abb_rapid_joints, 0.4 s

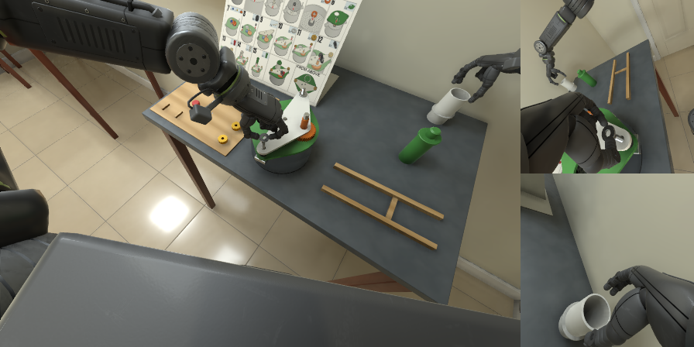R joints 93 45 -99 36 113 -53 -27, 687 -450 111, 0 0 -100, 98 20 0, 63, tips 13 2 104, 20 77 106, 5 77 105, -9 33 55, -18 33 50. L joints 123 45 -120 127 112 -36 -11, 393 52 148, 0 0 -100, -18 98 0, 9, tips 13 -25 91, 15 -55 91, 6 -38 53, -9 -36 47, -18 -35 43. Torso joints 683. Base. Head 10 60. Camera 120 11 486, 49 9 -87, 17 -98 0
T_ROB_R: MoveAbsJ [92.7,44.7,-99.5,35.7,113.0,-52.7,-26.8], vmax, fine, tool0;
T_ROB_R: g_MoveTo 62.9;
T_ROB_R: Set_thumb [12.7,1.5,104.4];
T_ROB_R: Set_index [19.9,76.9,105.5];
T_ROB_R: Set_middle [5.1,77.1,105.4];
T_ROB_R: Set_ring [-8.7,33.4,55.4];
T_ROB_R: Set_little [-17.7,33.0,50.0];
T_ROB_L: MoveAbsJ [122.7,45.0,-120.4,126.5,111.7,-35.7,-10.8], vmax, fine, tool0;
T_ROB_L: g_MoveTo 8.7;
T_ROB_L: Set_thumb [13.4,-25.1,90.6];
T_ROB_L: Set_index [14.6,-54.9,91.0];
T_ROB_L: Set_middle [5.5,-37.8,53.1];
T_ROB_L: Set_ring [-8.7,-35.6,47.2];
T_ROB_L: Set_little [-18.2,-35.1,43.0];
Set_torso [683.4];
Set_base [0.0,0.0,0.0];
Set_head [10.1,60.0];

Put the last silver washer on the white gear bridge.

T_ROB_R: g_MoveTo 63.0;
T_ROB_R: Set_thumb [12.6,1.5,104.4];
T_ROB_R: Set_index [20.6,77.1,105.5];
T_ROB_R: Set_ring [-8.8,33.3,55.4];
T_ROB_R: Set_little [-17.4,33.0,50.2];
T_ROB_L: MoveAbsJ [121.7,45.0,-121.5,127.0,109.6,-34.4,-10.1], vmax, fine, tool0;
T_ROB_L: g_MoveTo 0.0;
T_ROB_L: Set_thumb [13.8,-31.9,87.7];
T_ROB_L: Set_index [15.6,-49.0,88.5];
T_ROB_L: Set_middle [5.5,-37.3,53.3];
T_ROB_L: Set_ring [-8.9,-35.7,46.9];
T_ROB_L: Set_little [-17.9,-35.2,43.1];
Set_base [0.1,0.0,0.0];
